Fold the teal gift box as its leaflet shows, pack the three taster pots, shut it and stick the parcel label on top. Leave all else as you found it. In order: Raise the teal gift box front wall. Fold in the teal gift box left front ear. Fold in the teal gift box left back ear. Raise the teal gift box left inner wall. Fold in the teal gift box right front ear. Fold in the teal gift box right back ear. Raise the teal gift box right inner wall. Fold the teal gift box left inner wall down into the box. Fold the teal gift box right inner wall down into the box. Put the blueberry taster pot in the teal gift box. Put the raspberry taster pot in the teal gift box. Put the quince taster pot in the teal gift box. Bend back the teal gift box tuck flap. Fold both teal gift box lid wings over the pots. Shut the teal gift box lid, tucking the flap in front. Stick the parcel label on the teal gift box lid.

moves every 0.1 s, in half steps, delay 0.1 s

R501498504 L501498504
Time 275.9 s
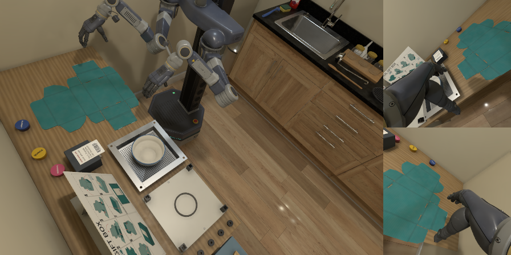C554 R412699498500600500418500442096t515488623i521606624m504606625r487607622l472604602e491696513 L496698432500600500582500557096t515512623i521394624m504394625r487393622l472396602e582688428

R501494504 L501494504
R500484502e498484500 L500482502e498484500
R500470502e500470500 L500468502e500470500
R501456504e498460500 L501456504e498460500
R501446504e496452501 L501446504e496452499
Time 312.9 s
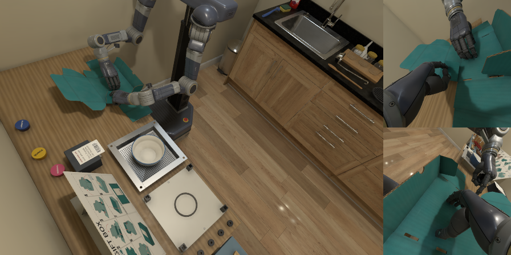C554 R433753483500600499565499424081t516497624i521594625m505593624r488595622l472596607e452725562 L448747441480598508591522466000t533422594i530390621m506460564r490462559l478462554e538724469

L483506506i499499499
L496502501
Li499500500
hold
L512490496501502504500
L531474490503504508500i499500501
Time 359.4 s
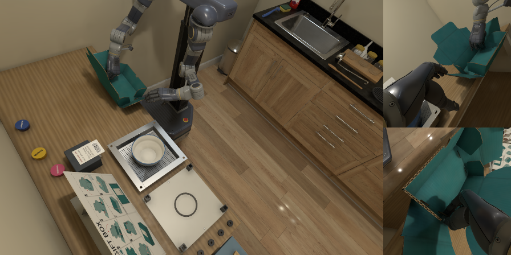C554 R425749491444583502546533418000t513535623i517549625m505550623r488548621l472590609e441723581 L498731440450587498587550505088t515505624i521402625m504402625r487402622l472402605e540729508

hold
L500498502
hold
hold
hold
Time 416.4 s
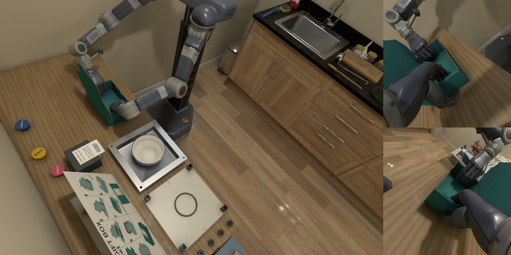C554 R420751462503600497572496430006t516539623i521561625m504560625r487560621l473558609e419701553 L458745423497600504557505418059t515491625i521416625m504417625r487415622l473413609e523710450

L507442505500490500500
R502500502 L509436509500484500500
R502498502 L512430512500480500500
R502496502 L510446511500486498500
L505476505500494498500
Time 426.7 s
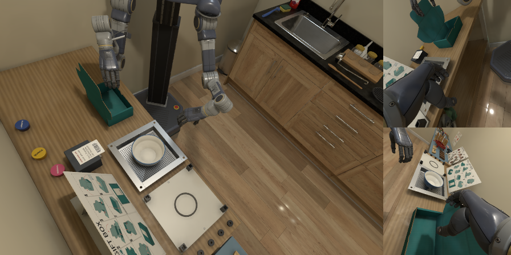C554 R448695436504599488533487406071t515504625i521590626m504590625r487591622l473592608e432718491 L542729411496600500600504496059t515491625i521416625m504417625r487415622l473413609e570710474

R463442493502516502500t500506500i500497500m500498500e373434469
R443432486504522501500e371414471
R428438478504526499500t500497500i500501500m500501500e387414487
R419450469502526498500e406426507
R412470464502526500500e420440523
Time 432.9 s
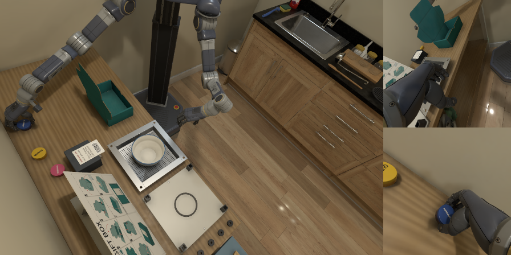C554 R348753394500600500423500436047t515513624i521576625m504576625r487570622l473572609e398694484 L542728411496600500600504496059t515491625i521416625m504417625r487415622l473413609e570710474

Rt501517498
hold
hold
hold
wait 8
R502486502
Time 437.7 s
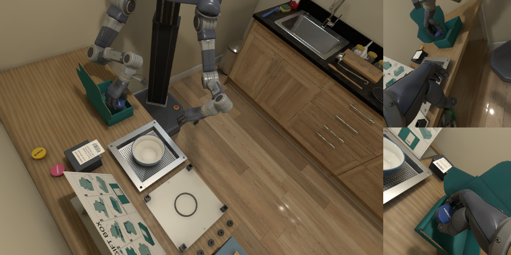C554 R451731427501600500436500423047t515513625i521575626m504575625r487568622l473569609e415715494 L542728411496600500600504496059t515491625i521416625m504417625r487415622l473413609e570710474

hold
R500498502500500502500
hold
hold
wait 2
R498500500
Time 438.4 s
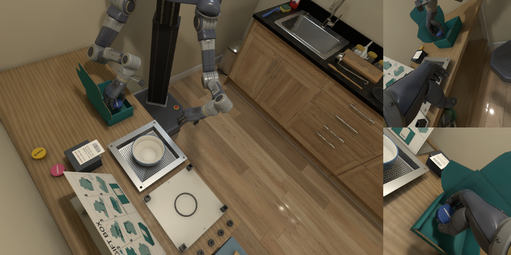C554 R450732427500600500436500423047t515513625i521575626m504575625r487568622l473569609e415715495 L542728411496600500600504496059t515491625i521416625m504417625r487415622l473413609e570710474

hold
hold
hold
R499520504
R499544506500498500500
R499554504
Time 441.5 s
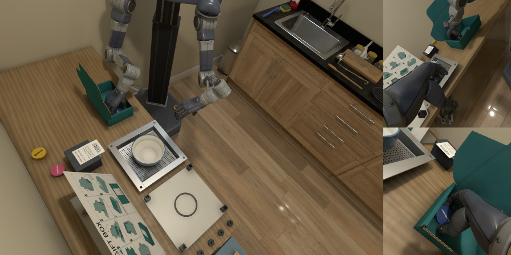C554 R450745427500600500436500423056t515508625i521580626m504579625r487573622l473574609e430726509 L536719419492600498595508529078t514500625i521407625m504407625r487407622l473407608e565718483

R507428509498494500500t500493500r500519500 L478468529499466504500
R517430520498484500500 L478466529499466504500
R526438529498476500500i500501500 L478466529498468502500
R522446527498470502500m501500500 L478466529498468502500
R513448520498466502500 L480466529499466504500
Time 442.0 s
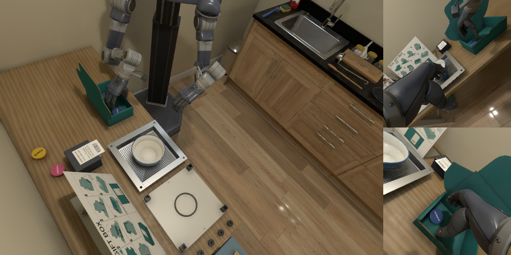C554 R454727432499600498448498415078t515500625i521593626m503593625r487594622l473593608e428724503 L530710426491599493581511558078t515500625i521407625m504407625r487407622l473406607e561722489

R500440512496466501500 L478468529498466502500
R491432505496466501500 L480470527498470502500
R486420502496468501500 L486480518498482502500
R482410502496470501500e464458442
R478404505494472501500e441440438
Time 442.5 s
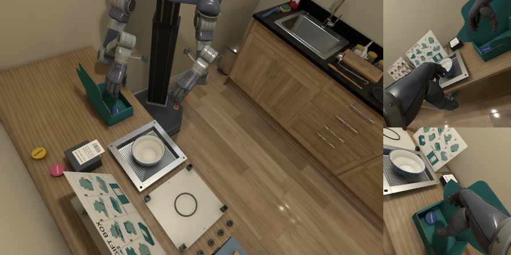C554 R453708434499600495477495403078t515500625i521593626m504593625r487594622l473593608e422717493 L525703432491599489564514576078t515500625i521407625m504407625r487407622l473406607e558723490

R473406508494476501500e404414445
R459412514496480501500e397410468
R446420516496480501500e407420497
R431434516496482499500e409436531
R419450515496484499500e409448561
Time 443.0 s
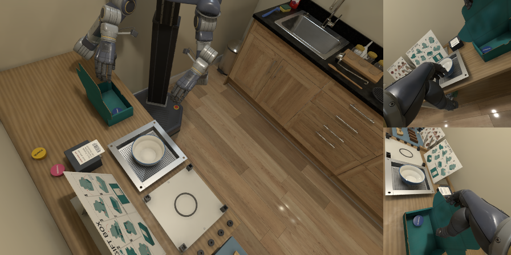C554 R441684436499599489499489401078t515500625i521593626m504593625r487594622l473593608e396695488 L525703432491599489564514576078t515500625i521407625m504407625r487407622l473406607e558723490

R414464518496484499500e419460584
R418474519496486499500e436470592
R449486513e464484560
R487496506498498500500
hold
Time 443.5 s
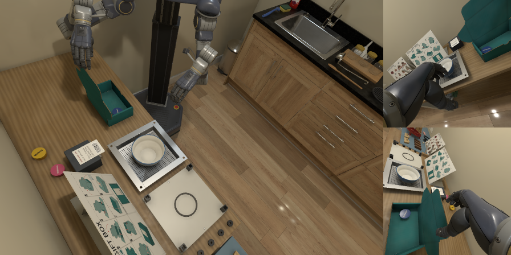C554 R422677439502599486510486401078t515500625i521593626m504593625r487594622l473593608e382689505 L525703432491599489564514575078t515500625i521407625m504407625r487407622l473406607e559723490

hold
hold
R501498504
hold
R503498504
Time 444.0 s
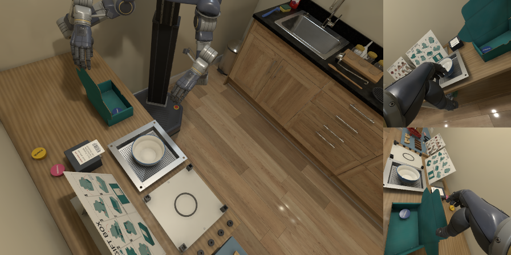C554 R423677439501599486510486402078t515500625i521593626m504593625r487594622l473593608e382689505 L525703432491599489564514575078t515500625i521407625m504407625r487407622l473406607e559723490

hold
hold
hold
B501501500
B505506499
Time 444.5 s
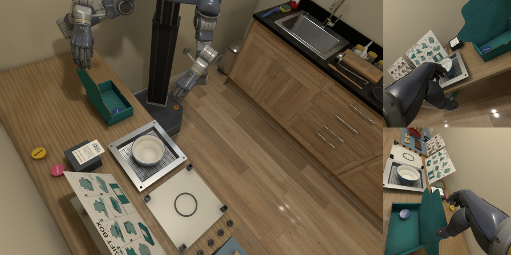C554 R423677439501599486510486402078t515500625i521593626m504593625r487594622l473593608e382689505 L525703432491599489564514575078t515500625i521407625m504407625r487407622l473406607e559723490

B511513497
B516519496
B521525495
B526530494
B531535493
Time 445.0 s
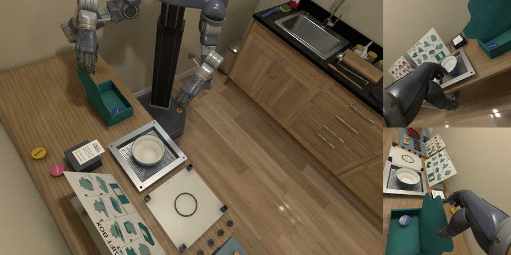C554 R432677430501599486508486401078t515500625i521593626m504593625r487594622l473593608e392689496 L534703421491599490565514574078t515500625i521407625m504407625r487407622l473406607e568723478

B534540492
B538544491
B541547490
B543549490
B544551490
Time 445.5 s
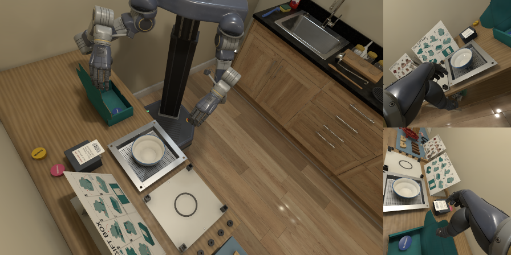C554 R451677409501599486505486401078t515500625i521593626m504593625r487594622l473593608e413689477 L553703396490599490568514572078t515500625i521407625m504407625r487407622l473406607e589723452

B545552489
B545552489
B544551489
B543550490
B541548490
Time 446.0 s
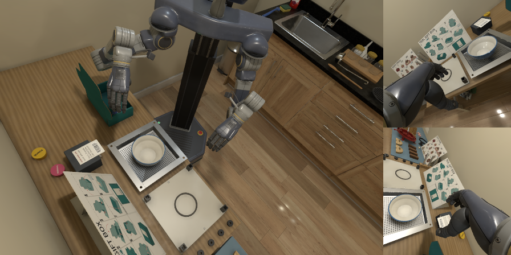C554 R472677384500599486501486401078t515500625i521593626m504593625r487594622l473593608e437689453 L573703367490599490571514569078t515500625i521407625m504407625r487407622l473406607e611723421

B539544491
B535540492
B531537493
B527532493
B523527494
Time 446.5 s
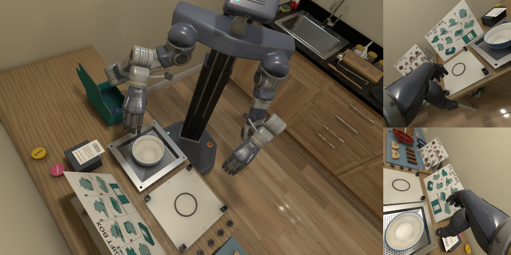C554 R487677364499599486497486401078t515500625i521593626m504593625r487594622l473593608e454689435 L588703344489599491573514567078t515500625i521407625m504407625r487407622l473406607e628723397

B518521496
B513514497
B507508498
hold
hold
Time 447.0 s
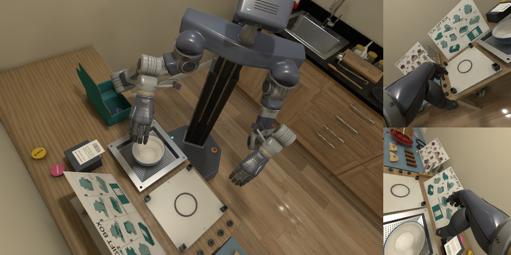C554 R492677357499599486496486401078t515500625i521593626m504593625r487594622l473593608e460689429 L592703336489599491574514566078t515500625i521407625m504407625r487407622l473406607e633723390

hold
hold
hold
hold
hold
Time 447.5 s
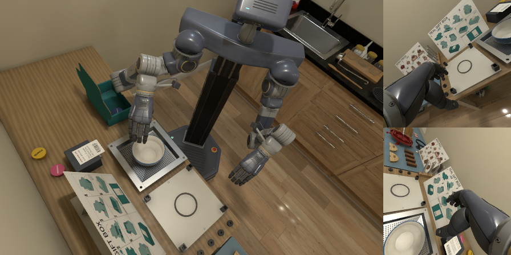C554 R492677358499599486496486401078t515500625i521593626m504593625r487594622l473593608e460689429 L592703336490599491574514566078t515500625i521407625m504407625r487407622l473406607e633723390

hold
hold
R502506502e500506498 L502506502e500506500
R502520502e500520498 L502520502e500520500
R502534502e500536500 L502536500e500534500
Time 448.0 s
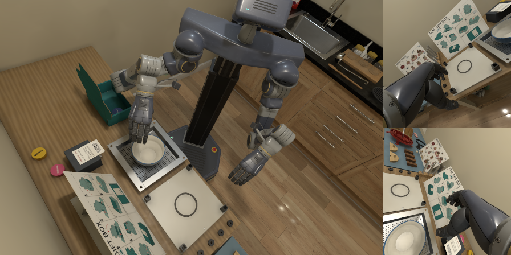C554 R492679358499599486496486401078t515500625i521593626m504593625r487594622l473593608e460691429 L592705337490599491574514566078t515500625i521407625m504407625r487407622l473406607e633725390

R500544502e502546502 L500546500e499544506
R500550502e505550503 L500550502e499546510
R502544502e502544500 L503542504e501542504
R502538502e500540498 L502538502e500540498
R502536502e500540498 L502538500e500540498
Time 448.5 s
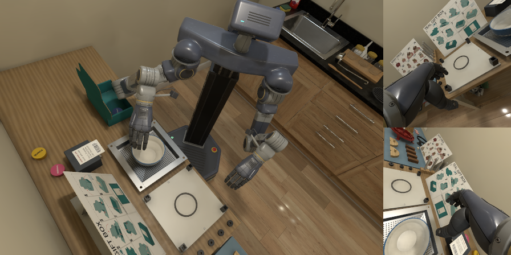C554 R492692358499599486496486401078t515500625i521593626m504593625r487594622l473593608e460704429 L592718337490599491574514566078t515500625i521407625m504407625r487407622l473406607e633737391

R502538502e500540498 L500538502e500540498
R502534502e497536496 L500534502e501538494
R502522502e495524493 L502522502e500530486
L502508502e500514488
hold
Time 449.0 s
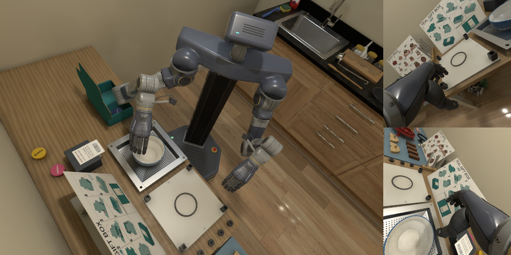C554 R492699358499599486496486401078t515500625i521593626m504593625r487594622l473593608e460711428 L592725336490599491574514566078t515500625i521407625m504407625r487407622l473406607e633745389

hold
hold
hold
R507500463500494500500
R514500423500488500500
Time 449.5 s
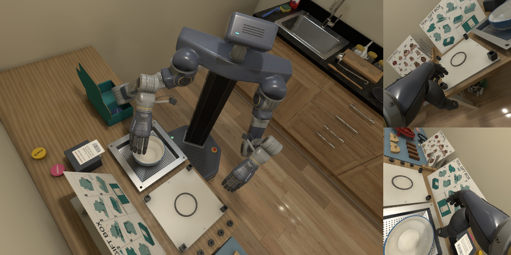C554 R492699355500599486498486401078t515500625i521593626m504593625r487594622l473593608e460711426 L592725337490599491574514566078t515500625i521407625m504407625r487407622l473406607e633745389

R518500411500486500500
R516500411500486500500
R516500411498486500500e511476448
R516498411498486500500
R516498413498486500500
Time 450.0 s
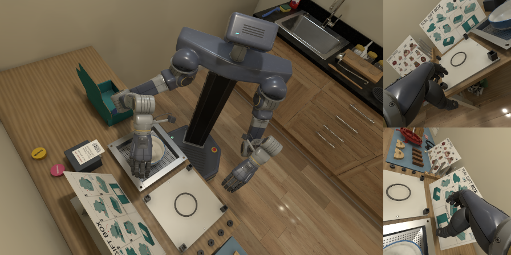C554 R496699330502599487511487402078t515500625i521593626m504593625r487594622l473593608e463705411 L592725337490599491574514566078t515500625i521407625m504407625r487407622l473406607e633745389

R515500419498488500500
R510500452
R504498485498498500500
R502496502
hold
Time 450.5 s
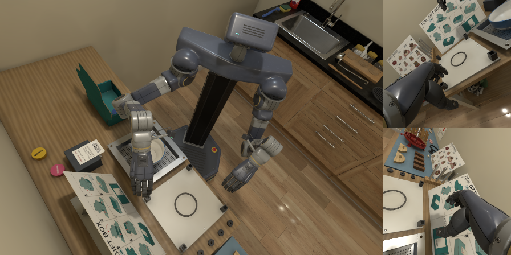C554 R498699318503599487517486402078t515500625i521593626m504593625r487594622l473593608e466702404 L592725337490599491574514566078t515500625i521407625m504407625r487407622l473406607e633745389

B500500501
B501500511
B503499528
B505499542
B505500544
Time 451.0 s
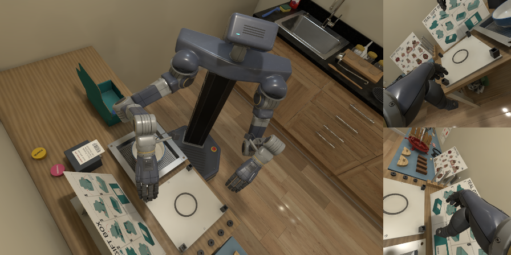C554 R508699312504599487524486404078t515500625i521593626m504593625r487594622l473593608e470702394 L600725337490599490569514572078t515500625i521407625m504407625r487407622l473406607e637745392

B504500533
B502500515
hold
hold
hold
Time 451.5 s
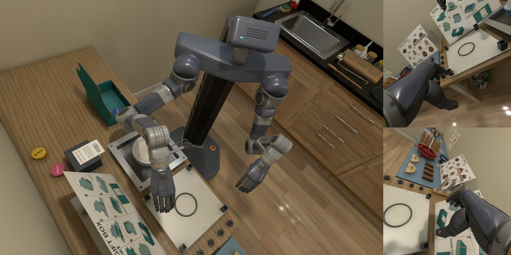C554 R517699306505599487530486406078t515500625i521593626m504593625r487594622l473593608e473702387 L607725337491599489564514576078t515500625i521407625m504407625r487407622l473406607e640745395

hold
hold
hold
hold
B501501499
B505506489
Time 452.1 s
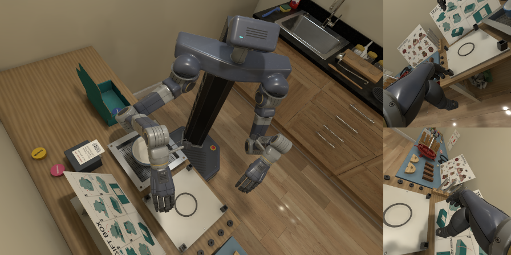C554 R517699306505599487530486406078t515500625i521593626m504593625r487594622l473593608e473702387 L607725337491599489564514575078t515500625i521407625m504407625r487407622l473406607e640745395

B511514472
B517520458
B519522455
B515517465
B507508483
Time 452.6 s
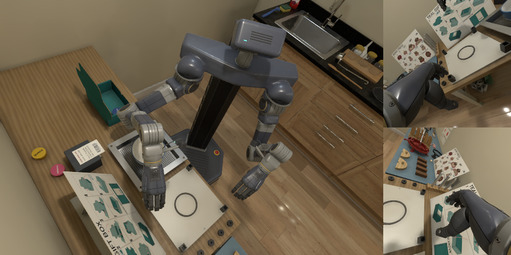C554 R508700306503599487518486403078t515500625i521593626m504593625r487594622l473593608e474702393 L601726326489599491573514567078t515500625i521407625m504407625r487407622l473406607e641745378

hold
hold
hold
hold
hold
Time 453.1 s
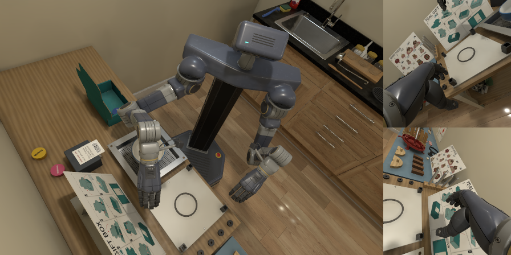C554 R506699308503599486517486402078t515500625i521593626m504593625r487594622l473593608e474702393 L599725326490599491574514566078t515500625i521407625m504407625r487407622l473406607e641745378

hold
hold
hold
hold
hold
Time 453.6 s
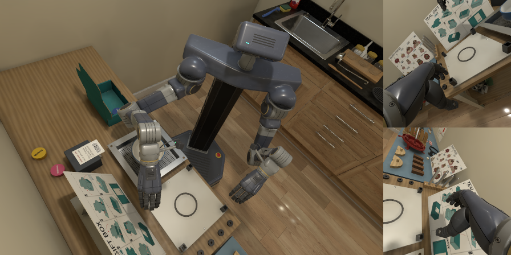C554 R506699307503599486517486402078t515500625i521593626m504593625r487594622l473593608e474702393 L600725325489599491574514566078t515500625i521407625m504407625r487407622l473406607e641745378

B497499508
B490496522
B482492538
B477490551
B473488561
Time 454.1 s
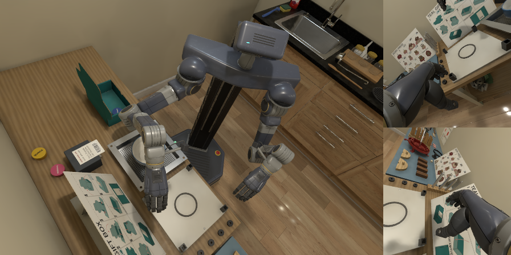C554 R516700306504599487525486404078t515500625i521593626m504593625r487594622l473593608e478702389 L608726332490599490568514572078t515500625i521407625m504407625r487407622l473406607e646745391

B471487566
B470487566
B472488562
B476489554
B482491542
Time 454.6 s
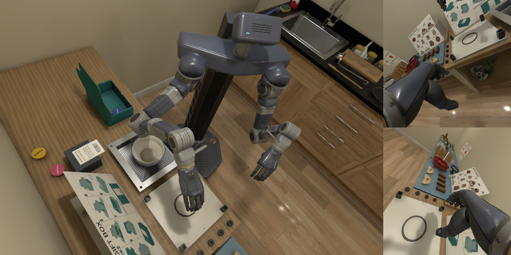C554 R547699310507599488547486413078t515500625i521593626m504593625r487594622l473593608e489702380 L629725357493599488549514586078t515500625i521407625m504407625r487407622l473406607e651745422

B489495527
B496498511
hold
hold
hold
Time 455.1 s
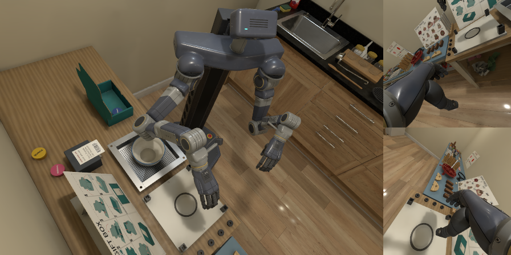C554 R555700311508599489553486416078t515500625i521593626m504593625r487594622l473593608e492702378 L634726363494599488543514589078t515500625i521407625m504407625r487407622l473406607e651745428

hold
hold
hold
hold
B499500500
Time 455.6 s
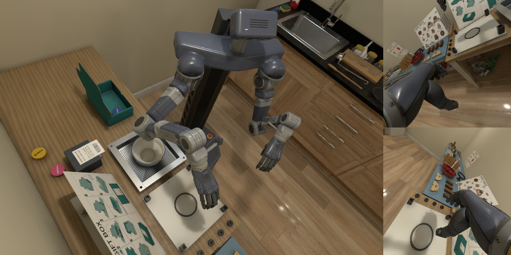C554 R554699311508599489553486416078t515500625i521593626m504593625r487594622l473593608e492702378 L634725364494599487543514589078t515500625i521407625m504407625r487407622l473406607e651745428

B491496501
B479491501
B470487502
B472488502
B483493501
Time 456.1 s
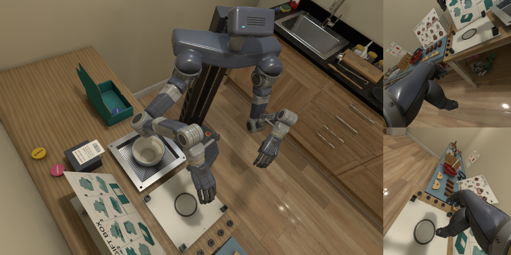C554 R549699320508599488553486417078t515500625i521593626m504593625r487594622l473593608e485702388 L629725373494599487543514589078t515500625i521407625m504407625r487407622l473406607e645745439

hold
hold
hold
hold
hold
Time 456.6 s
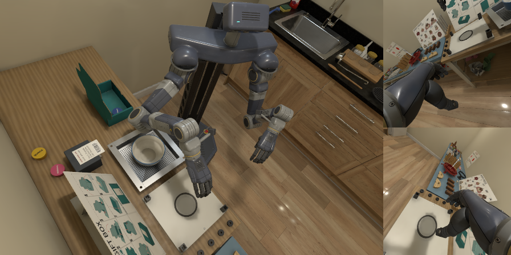C554 R549700321508599489554487417078t515500625i521593626m504593625r487594622l473593608e485702388 L628726374494599488542514590078t515500625i521407625m504407625r487407622l473406607e645745439

hold
hold
hold
hold
hold
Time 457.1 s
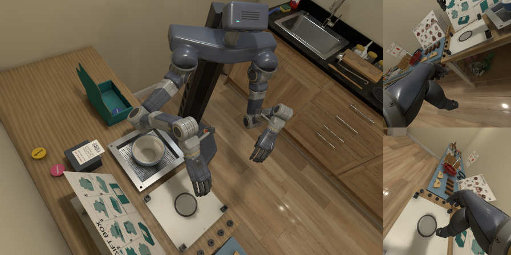C554 R548699322508599489553486417078t515500625i521593626m504593625r487594622l473593608e485702388 L627725375494599488542514589078t515500625i521407625m504407625r487407622l473406607e645745439

B505503500
B517509500
B530515500
B539520500
B542522500
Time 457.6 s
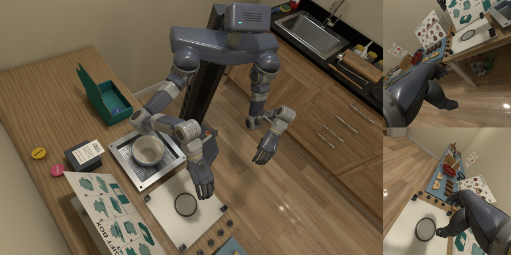C554 R554699315508599488553486417078t515500625i521593626m504593625r487594622l473593608e493702378 L633725368494599487542514589078t515500625i521407625m504407625r487407622l473406607e652745429

B538520500
B528514500
B513507500
hold
hold
